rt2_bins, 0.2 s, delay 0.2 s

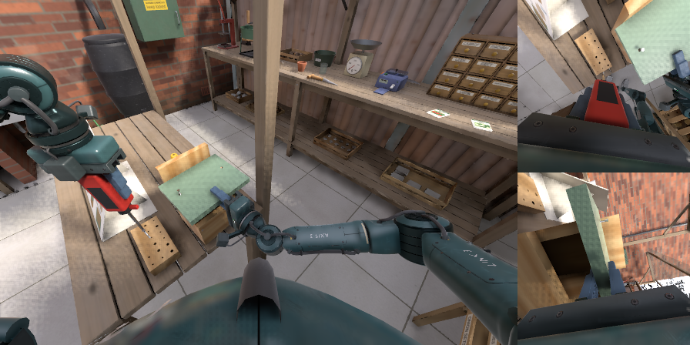R 458 124 210, 68 73 0, -1 1 100, 18. L 358 300 338, -1 -1 -100, 0 -100 1, 42. Base. Head 0 44. Camera 111 0 632, 72 0 -69, 0 -100 0

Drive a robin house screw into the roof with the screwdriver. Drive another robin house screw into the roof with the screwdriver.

0 128 128 128 128 128 128 254 149 111 150 128 129 126 181 128 128 128 128 128
